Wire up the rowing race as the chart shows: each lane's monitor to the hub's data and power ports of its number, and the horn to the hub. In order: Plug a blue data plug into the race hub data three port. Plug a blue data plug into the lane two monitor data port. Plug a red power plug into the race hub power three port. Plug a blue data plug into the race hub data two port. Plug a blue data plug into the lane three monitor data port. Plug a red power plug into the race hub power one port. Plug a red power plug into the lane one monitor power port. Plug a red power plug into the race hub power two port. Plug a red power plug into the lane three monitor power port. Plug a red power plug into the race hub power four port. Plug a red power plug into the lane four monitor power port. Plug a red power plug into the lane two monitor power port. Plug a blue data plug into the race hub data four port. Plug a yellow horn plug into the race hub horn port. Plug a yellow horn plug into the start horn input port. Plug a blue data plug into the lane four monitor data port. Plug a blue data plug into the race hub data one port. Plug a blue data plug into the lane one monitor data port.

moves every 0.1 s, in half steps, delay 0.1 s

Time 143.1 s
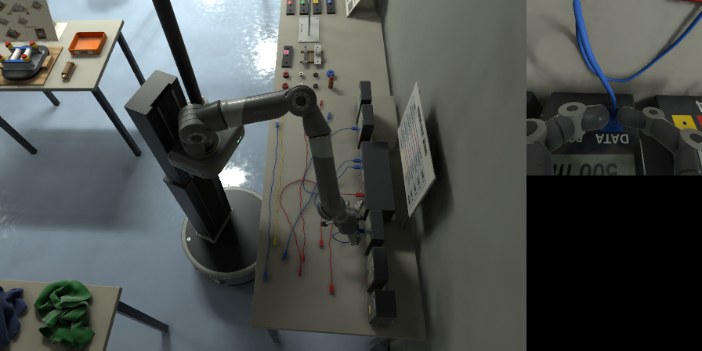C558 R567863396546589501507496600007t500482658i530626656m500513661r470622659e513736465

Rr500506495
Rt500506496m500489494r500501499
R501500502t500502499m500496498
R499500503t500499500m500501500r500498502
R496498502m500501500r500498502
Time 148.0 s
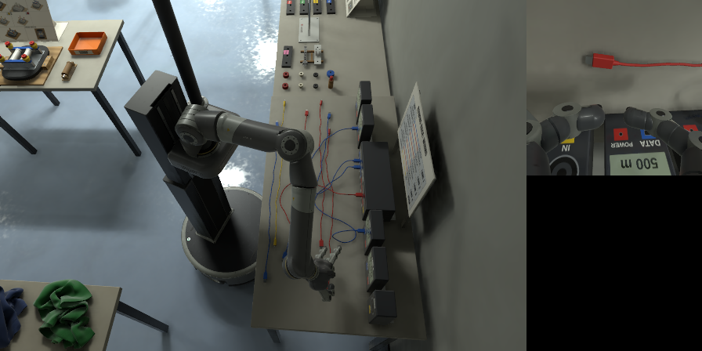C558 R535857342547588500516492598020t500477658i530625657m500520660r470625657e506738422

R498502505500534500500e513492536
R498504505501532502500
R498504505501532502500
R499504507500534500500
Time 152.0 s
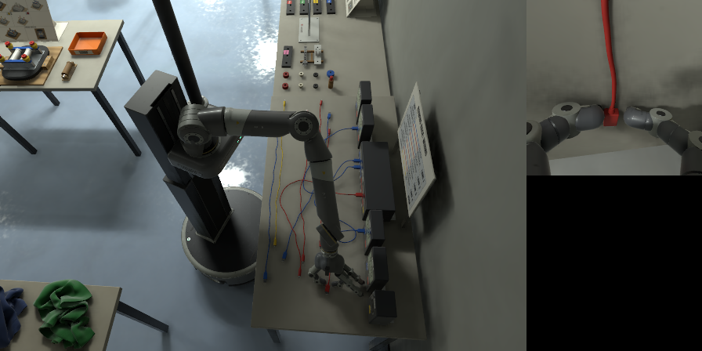C558 R533874344500589455596488476015t500480657i530625657m500518660r470625657e514751450

Rt500504500m500495500
Rm500495500
Rt500503500m500495500
Rt500501499i500499501m500495497r500499501
Rt500508495i500496504m500485491r500494505
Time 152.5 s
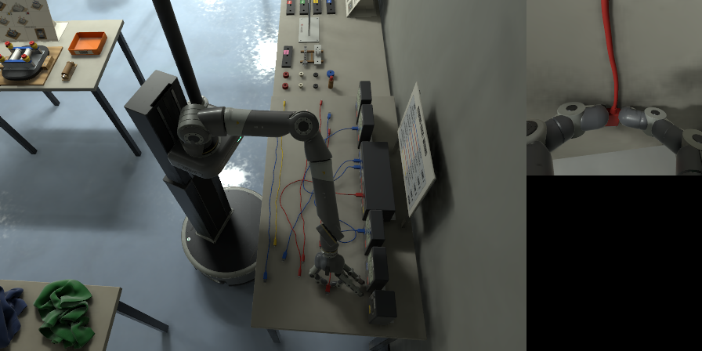C558 R533874344500589455596488476010t500482658i530625657m500515661r470625657e514751450

Rt500514491i500492507m500476483r500493506
Rt500516489i500492507m500473481r500492506
R498500501t500518489i500492507m500472480r500492506
R500494500i500491507r500492506
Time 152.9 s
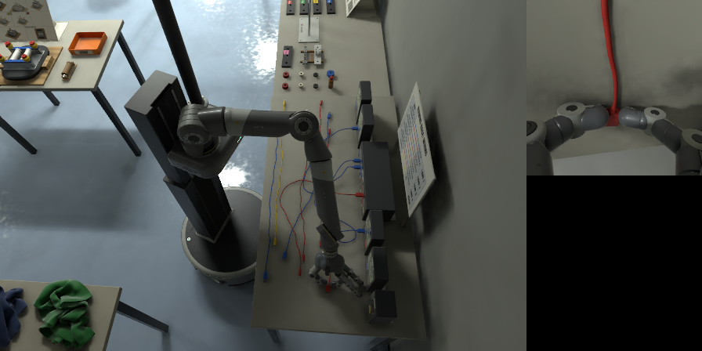C558 R533874344500589455596488476009t500482658i530618663m500515660r470617663e514751450

R500484500i500492505r500492505
R500468500i500494504m500472481r500492505
R500458500i500496502r500492505
R500452500i500494504r500492505
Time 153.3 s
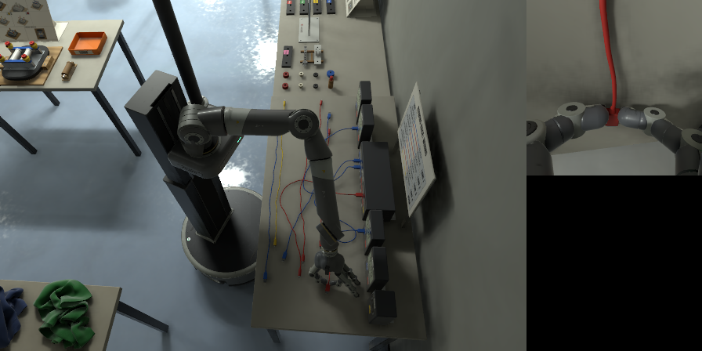C558 R533870344500589454596488476009t500482658i530609669m500514660r470608669e514748451

R500452500i500494504r500492505
R501468497i500494503r500492504
R499490498i500498501
hold
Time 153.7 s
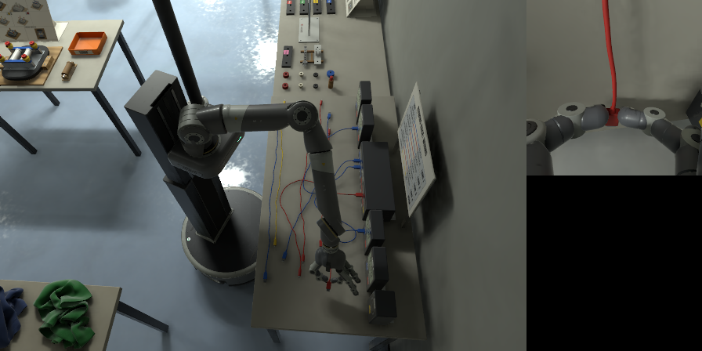C558 R533861344500589455596488477009t500482658i530602674m500514660r470598675e514741453

Ri500497501r500497501
Ri500497501
Ri500512492r500513493
Ri500516490r500517491
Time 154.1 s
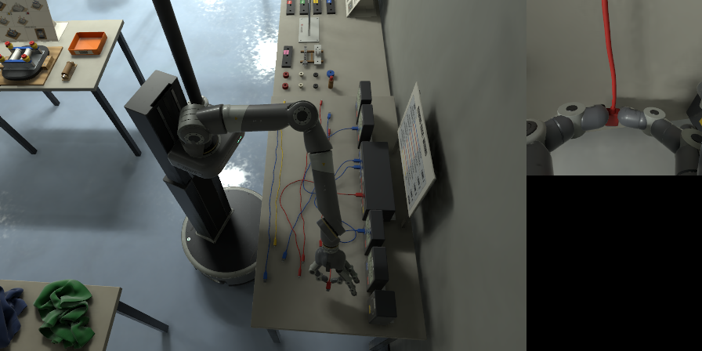C558 R533861344500589455596488476009t500482658i530599674m500514660r470595676e514742453

Ri500516490r500517490
Ri500515488r500516489
Ri500512490r500515488
Rr500512490
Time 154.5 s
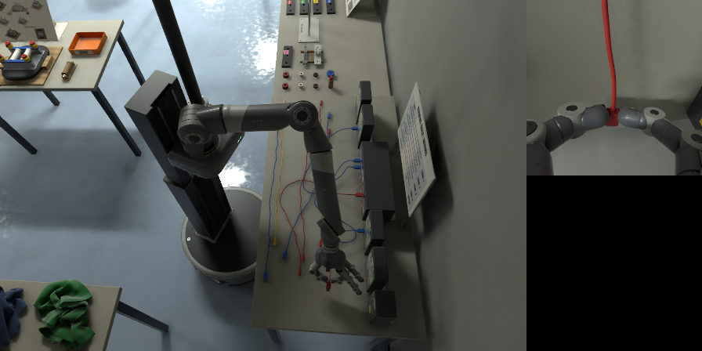C558 R533861344500589455596488476009t500482658i530620661m500514660r470616664e514742453

Rr500507494
hold
hold
hold
R499490527500494500500
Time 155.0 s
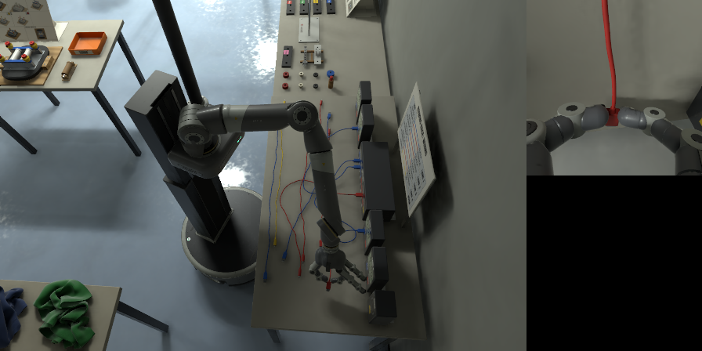C558 R533861344500589455596488476009t500482658i530625656m500514660r470626655e514742453

R498480556500486500500
R499478582500476500500e488424535
R500480595501470502500e481416531
R504486593502470504500e480424527
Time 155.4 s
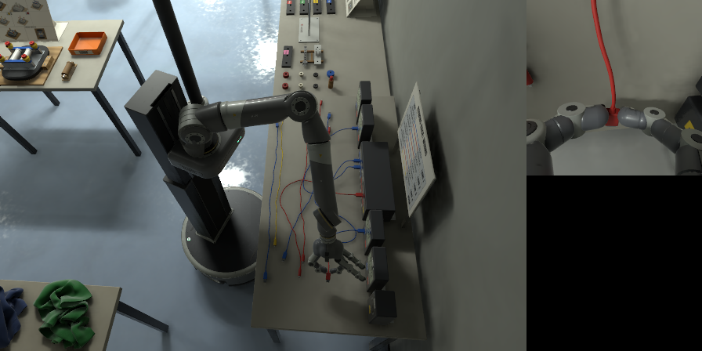C558 R533857358506589455599488490009t500482658i530626656m500514660r470626656e511726460

R502494585502472504500e484450532
R505496582501470502500e490476553
R506498583499468503500e490490569
R509498584499468503500
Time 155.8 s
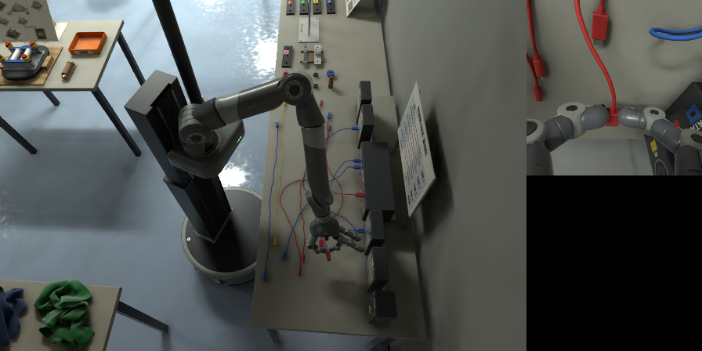C558 R534856375514589457599489510009t500482658i530626656m500514660r470626656e509719467

R511500583501466502500
R514498582499464503500
R518500580499464503500e483518581
R521500578501464502500e481518573
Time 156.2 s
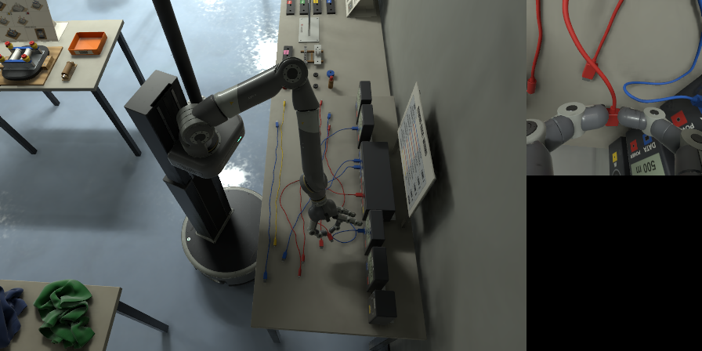C558 R537855394523589462593491536009t500482658i530626656m500514660r470626656e506721485

R524500575499464503500
R526502574498464501500
R530502572500464500500
R531502570498466501500e479512545
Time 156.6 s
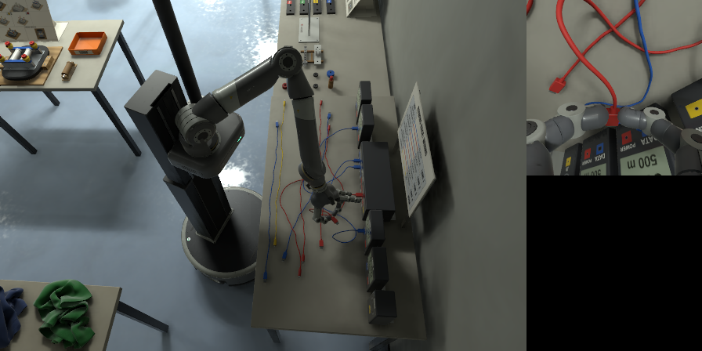C558 R544855413533590470577493563009t500482658i530626656m500514660r470626656e500724502

R531502570498464501500e478516548
R526500569500464500500e479512541
R519500568500464500500e479508536
R514502567498464501500e478510537
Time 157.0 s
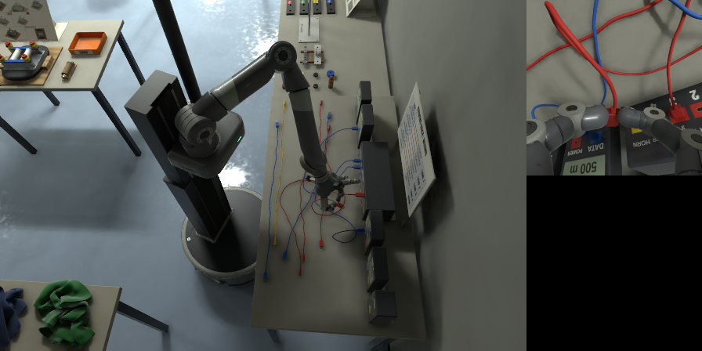C558 R550855429539590479557495582009t500482658i530626656m500514660r470626656e496727512

R509502566498464501500e479512534
R507502567498464501500e478510533
R507502565498464501500e479508530
R509506562500466500500e483512526
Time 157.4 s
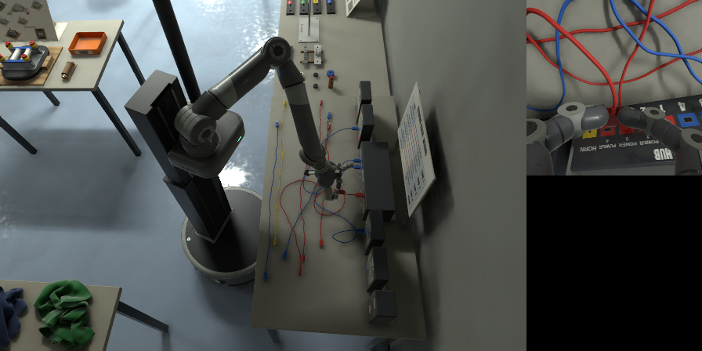C558 R553856445543590489531497595009t500482658i530626656m500514660r470626656e490729520

R516516557500470500500
R524524546500474500500
R530528530500482500500
R525526515500490500500
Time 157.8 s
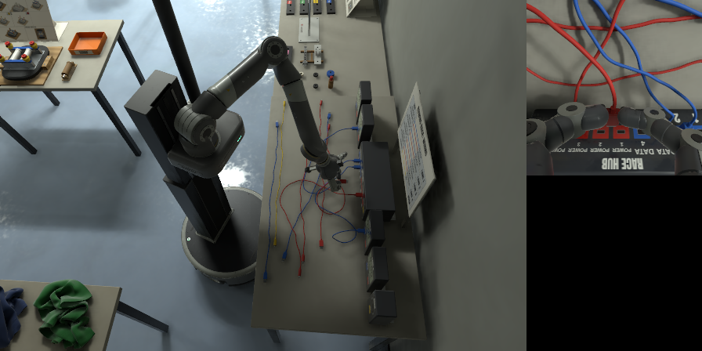C558 R556859455544590497512498599009t500482658i530626656m500514660r470626656e489732522

R511514506
hold
hold
hold
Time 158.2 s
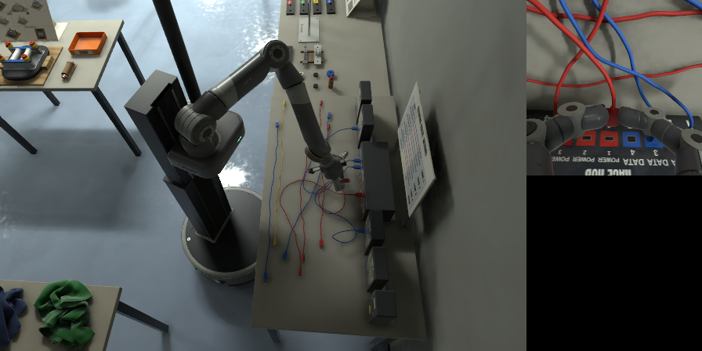C558 R559863458544590499507498600009t500482658i530626656m500514660r470626656e491735522

hold
hold
hold
R518500496
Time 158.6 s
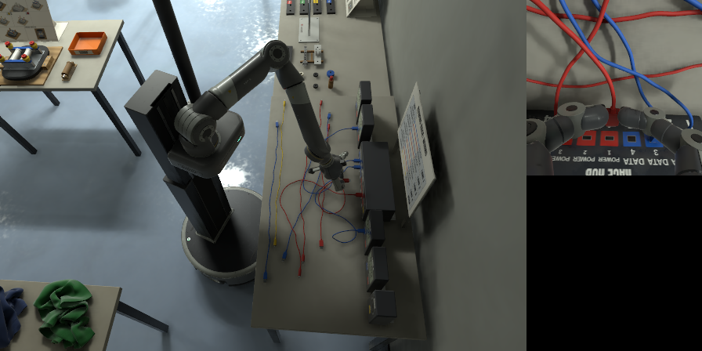C558 R559863457544590499507498600009t500482658i530626656m500514660r470626656e491735522

R535500495e512510488
R540500496
R537498498
R530498497
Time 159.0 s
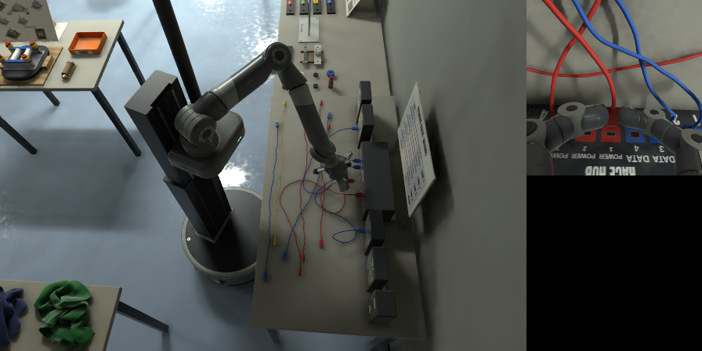C558 R566863457544590499507498600009t500482658i530626656m500514660r470626656e493737519

R521498497
R515500499
R513498500
R513498499
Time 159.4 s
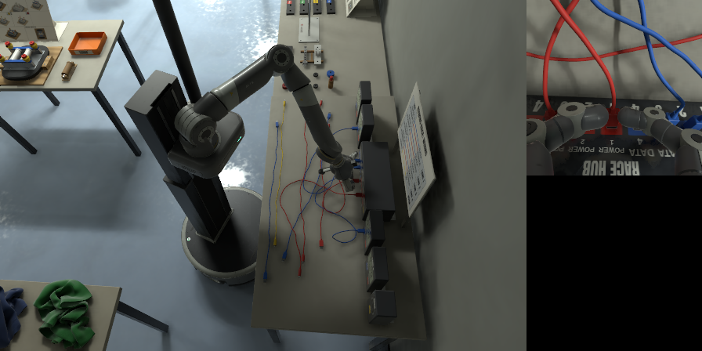C558 R571863456544590499507498600009t500482658i530626656m500514660r470626656e495737517

R514500498
hold
hold
R513498499
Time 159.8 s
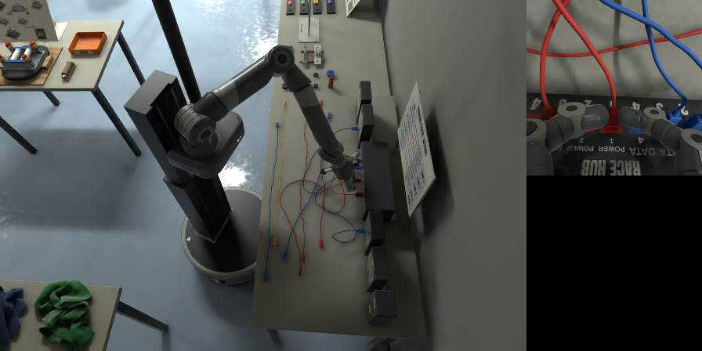C558 R572863456544590499507498600009t500482658i530626656m500514660r470626656e495737516

R519498498
R522500499
R519500498
R519498498e505508496
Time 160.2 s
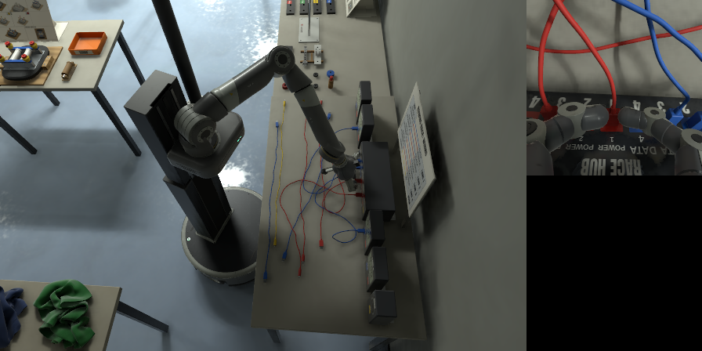C558 R573863456544590499507498600009t500482658i530626656m500514660r470626656e496737516

Re503504496
R511498499
R504498500
R504498498
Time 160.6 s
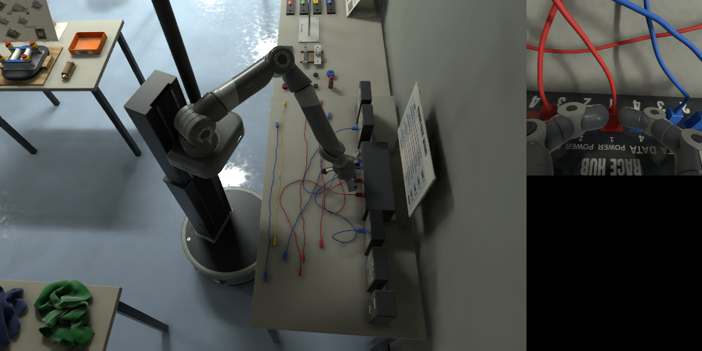C558 R573863456544590499507498600009t500482658i530626656m500514660r470626656e495737516

hold
hold
R502498499t500510495m500485492
R499498498t500499500m500499500
R497498499500498500500t500498500m500501500
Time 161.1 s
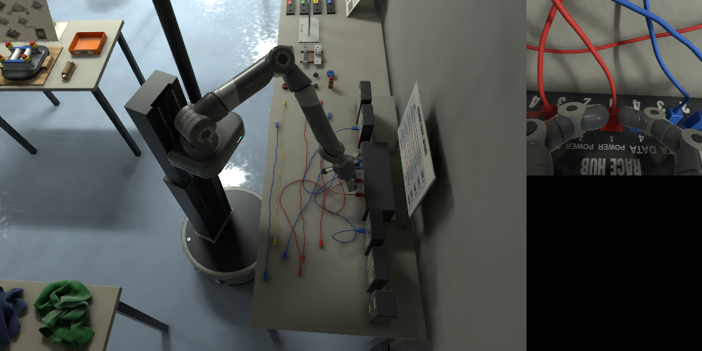C558 R573863456544590499507498600009t500482659i530626656m500514661r470626656e495737516

R493492499t500497500m500503500
R481474502t500495500m500505500e486480513
R470456512500496500500t500495500m500507500e476462520
R461450530503484501500t500497500i500499501m500505500r500499501e474458519
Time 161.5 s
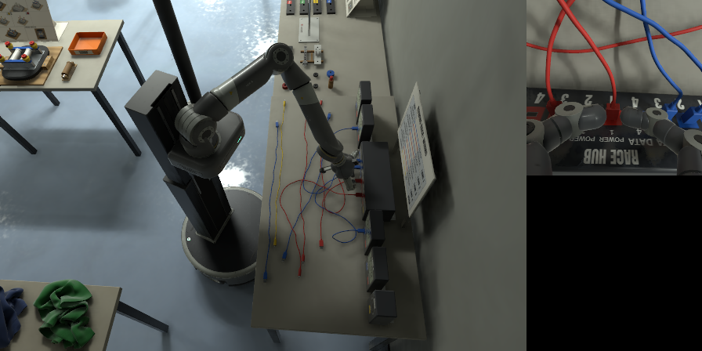C558 R569857457544590500505498600017t500478658i530626656m500518661r470626656e493732518

R461456545503474501500m500503499
R472476553503468501500
R483494559503466501500
R489502561503464501500
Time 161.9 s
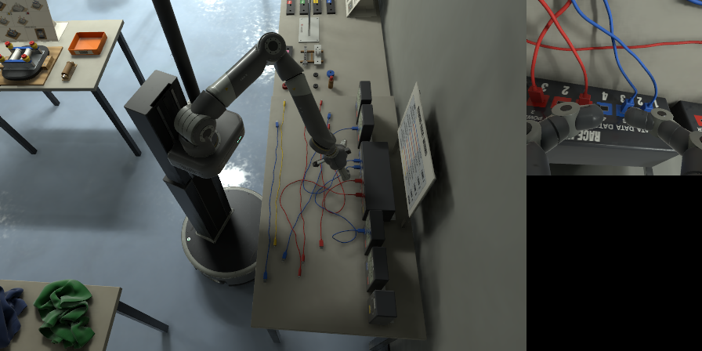C558 R563851467543590510486496599022t500476658i530625657m500521660r470625656e488727521

R490504558503464501500
R490504558503464501500e494506510
R491506560503464501500e494508510
R491506560503464501500e496506506
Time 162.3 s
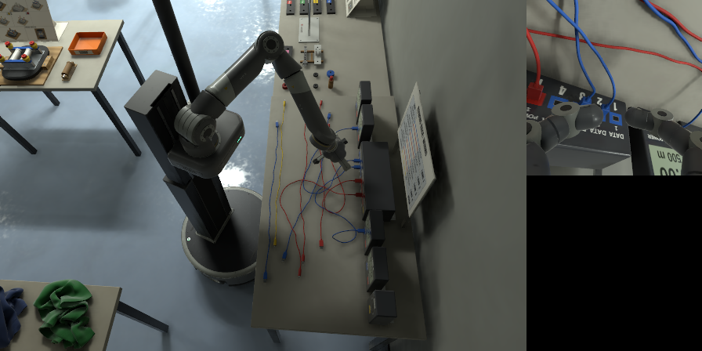C558 R561852481538590522459495591022t500476658i530625657m500521660r470625657e486726524

R490504558503464501500e499506503
R490504558504464503500e499504503
R491504560504464503500e496506506
R492504559503464501500
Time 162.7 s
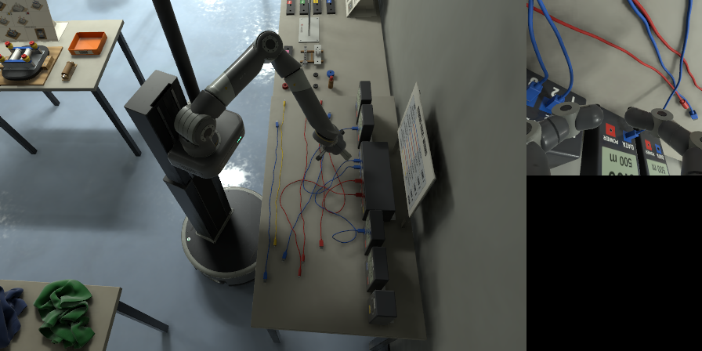C558 R558853496528590535432492573022t500476658i530625657m500521660r470625657e485728526

R490504558503464501500
R491502560504464503500
R491504560502464504500
R492504559501464502500
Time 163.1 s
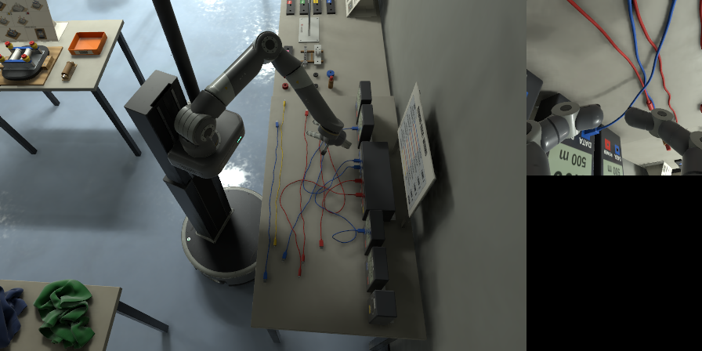C558 R556854508517589541417491554022t500476658i530625657m500521660r470625657e484729527

R491504560501466502500e497516508
R491504560501466502500e494520511
R491506562501466502500
R493514561502468504500
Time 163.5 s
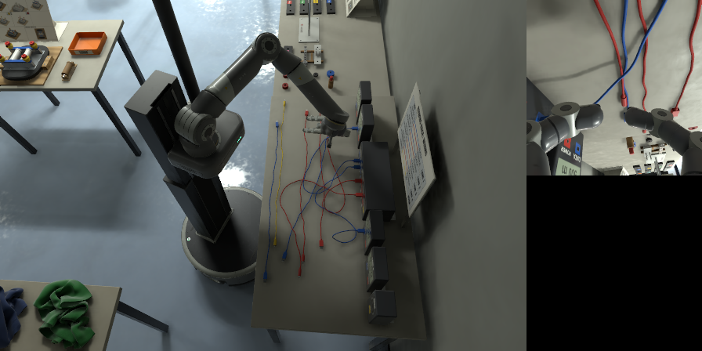C558 R554855524502590544404489526022t500476658i530625657m500521660r470625657e483733529

R494522554502470504500
R496528544503478501500
R497530535502488499500
R498518519500494500500
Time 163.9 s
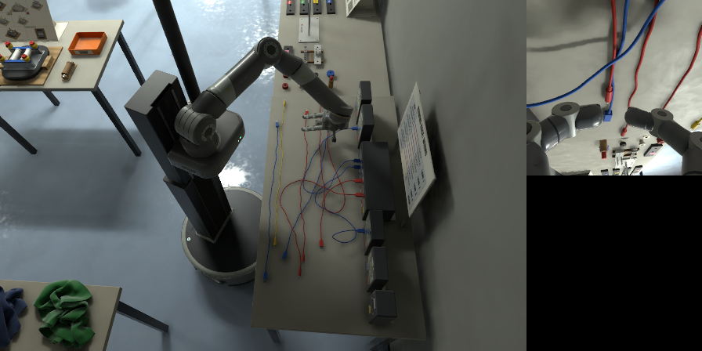C558 R553860533493589545401487510022t500476658i530625657m500521660r470625657e484738530

R500506504
hold
hold
R502518519502502499500
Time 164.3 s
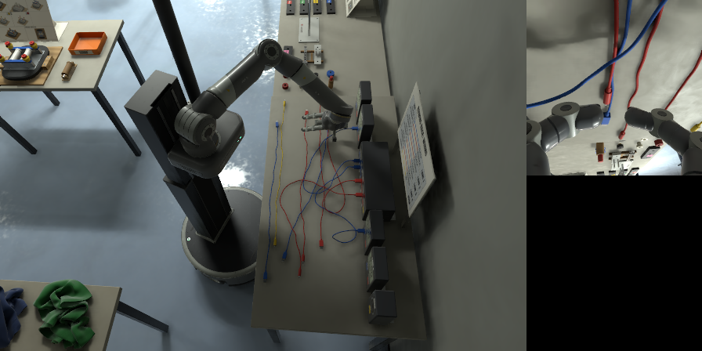C558 R553862535492589545401487509022t500476658i530625657m500521660r470625657e484740530

R504538536502504499500
R505544533499504498500e495536509
R502538523499504498500e495536509
R501528511
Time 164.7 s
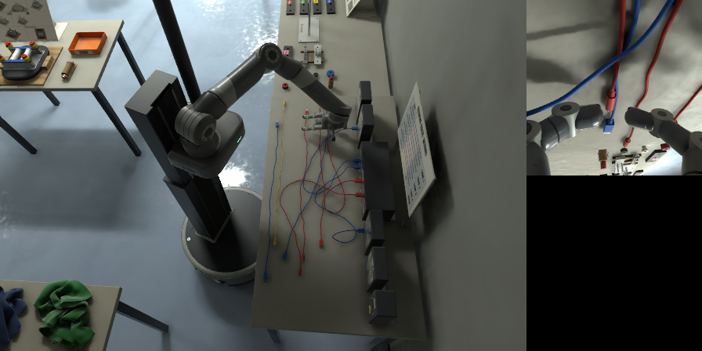C558 R554871542494589545401488511022t500476658i530625657m500521660r470625657e483747531

R501520502
R512510497
R518502496
Rt500501499
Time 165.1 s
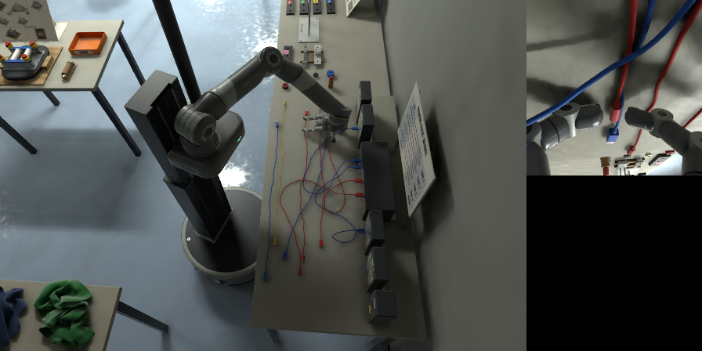C558 R556873542494589545401488511022t500476658i530625657m500521660r470625657e485750530

R497500499
hold
hold
hold
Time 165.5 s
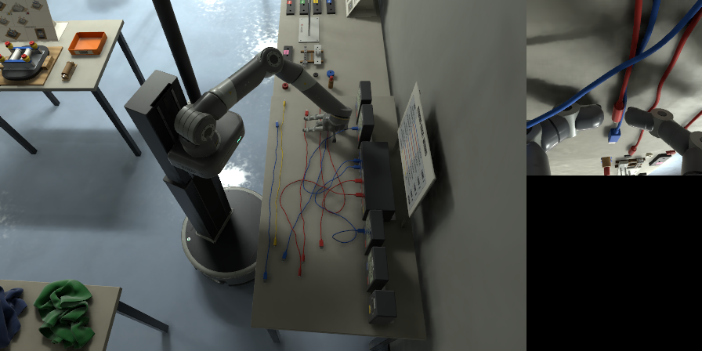C558 R555873541494589545401488511021t500477658i530625657m500521660r470625657e485750530

R500498496500502500500
R501498493500506500500
R500502491
R499506494
R498504496
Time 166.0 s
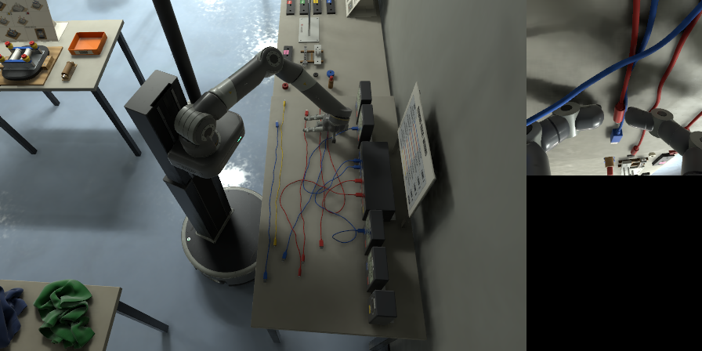C558 R555873540496589545402488514021t500477658i530625657m500521660r470625657e485749530

Rt500500501
hold
R499500498
hold
R499498498
R501496497
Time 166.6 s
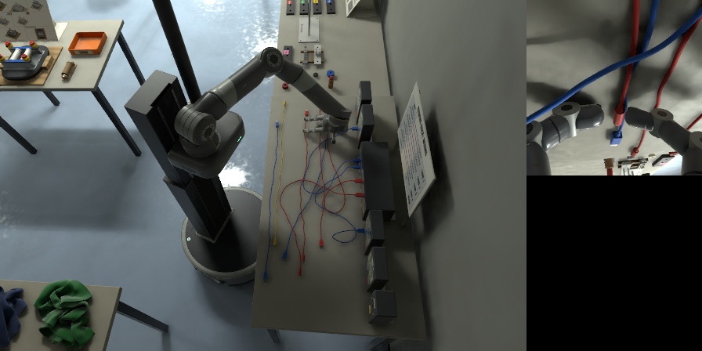C558 R555874540496589545402488514021t500477658i530625657m500521660r470625657e485750530

R505496497
R510498498
R508502498
R504504500
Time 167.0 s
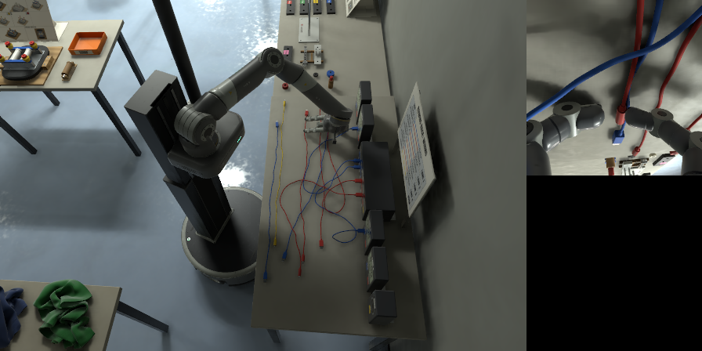C558 R556874539496589545402488514021t500478658i530625657m500521660r470625657e486750529

Rt500499499
hold
hold
Rt500504500m500495500
R498500501
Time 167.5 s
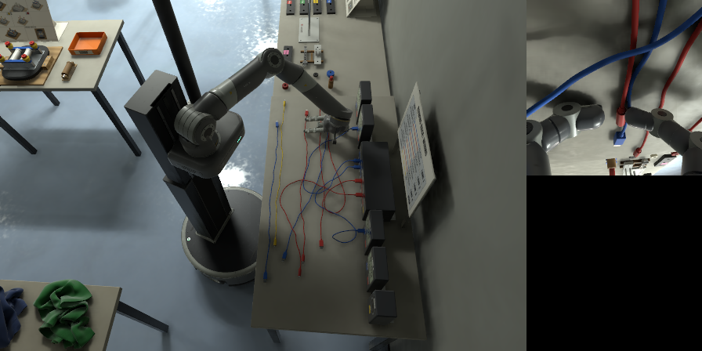C558 R556874540496589545402489514020t500478657i530625657m500521660r470625657e485750529

R496500502
R495500503t500503500m500495500
Rt500503500m500495500
R496500502t500503500m500495500
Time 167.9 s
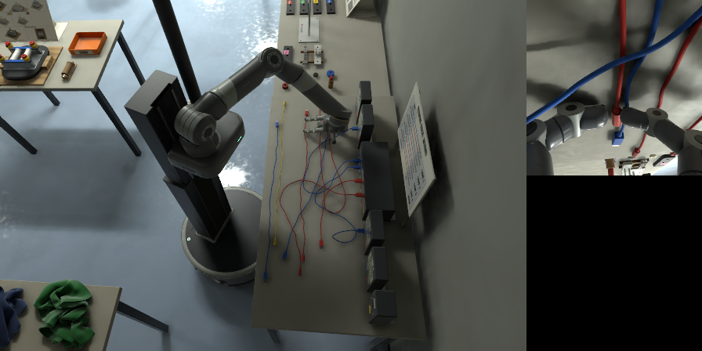C558 R556874540496589545402488514009t500482658i530625657m500515660r470625657e485750530

R496500502t500504500m500495500
Rt500504500m500495500
Rt500499500m500499500
Rt500505497i500497503m500491495r500496503
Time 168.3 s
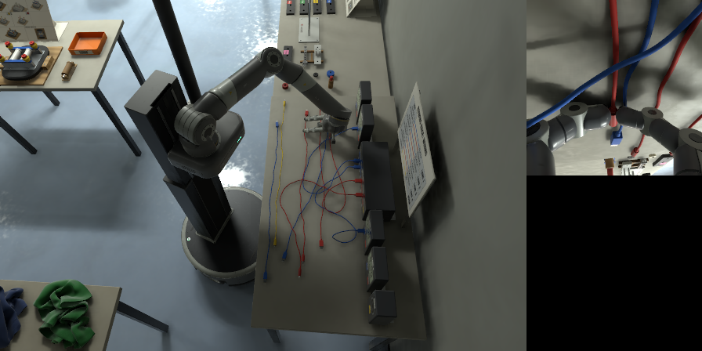C558 R555874540496589545402488514004t500484659i530625657m500512661r470625657e485750530

Rt500510493i500493506m500483489r500493506
Rt500515491i500493506m500477485r500493506
Ri500492506r500492506
Ri500492506r500492506
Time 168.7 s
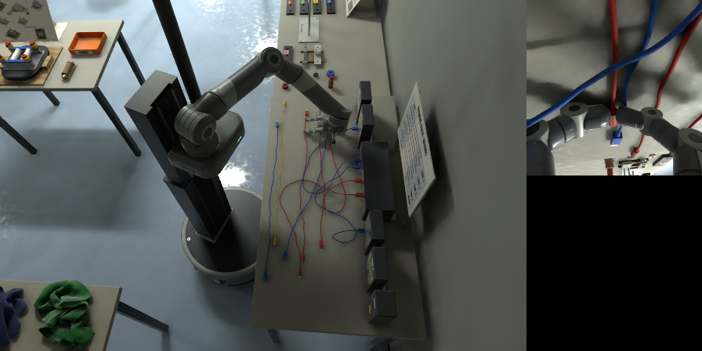C558 R555874540496589545402488514004t500484658i530619662m500512661r470619662e485750530

Ri500492506r500492506
Ri500492505r500492505
Ri500492505m500476484r500492505
R500498500i500492505r500492505
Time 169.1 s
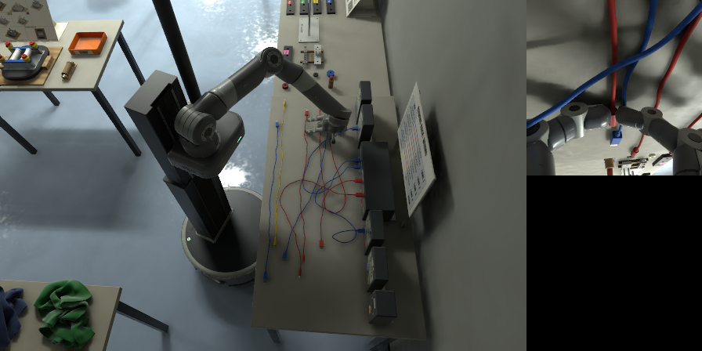C558 R555874540495589545402488514004t500484659i530612667m500511661r470607670e485750530

R500492500i500492505r500492505
R500484500t500515490i500492505r500492504
R500472500i500492505
R499460498i500492504r500496502
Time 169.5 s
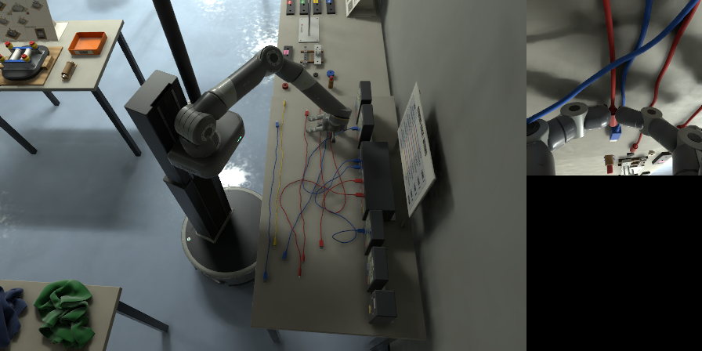C558 R555871540496589545402488514004t500484659i530604672m500511661r470599674e485748530

R500450500r500496501e490470507
R500450500
R500470500i500496501r500498501
hold
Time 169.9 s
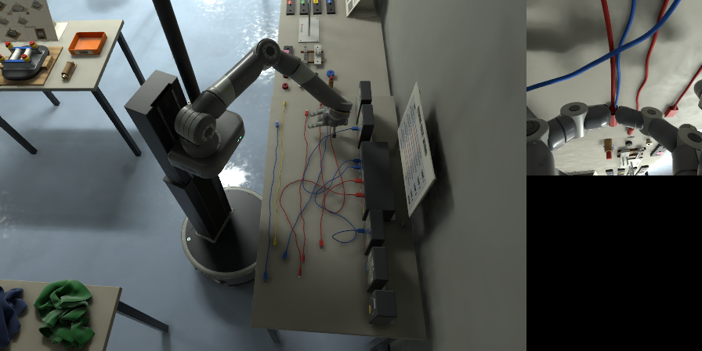C558 R555861540496589545402488514004t500484659i530596675m500511661r470594676e482740531

hold
hold
R498498501i500506497r500508496
Ri500513493r500513493
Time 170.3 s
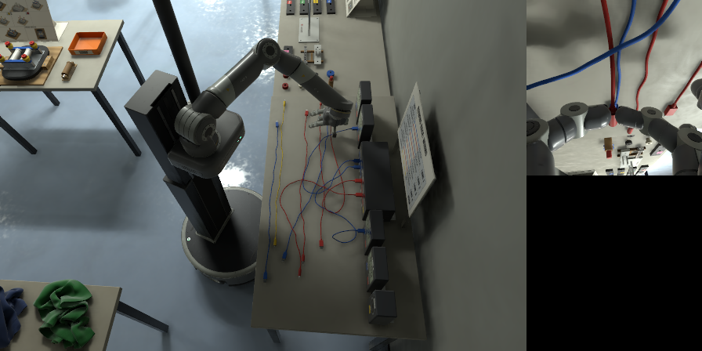C558 R555861540496589545402488514004t500484659i530594676m500511661r470595676e482740531

Ri500513493r500513493
Ri500513492r500513492
Ri500513492r500513491
Ri500512492r500512491
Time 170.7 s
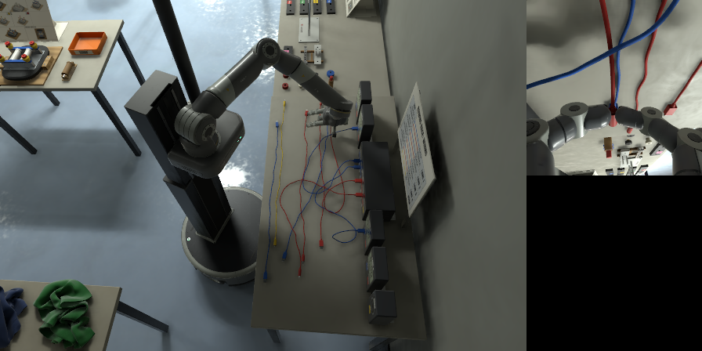C558 R555861540496589545402488514004t500484659i530611666m500511661r470613666e482740531

Ri500509494r500512490
Ri500508494r500509492
hold
hold
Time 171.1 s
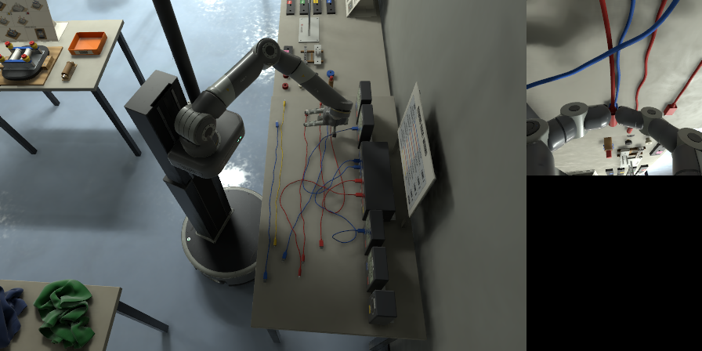C558 R555861540496589545402488514004t500484659i530621660m500511661r470624657e482740531

R502496499500508500500
R504494500500518500500
R507490501500526500500
R507490501499532498500
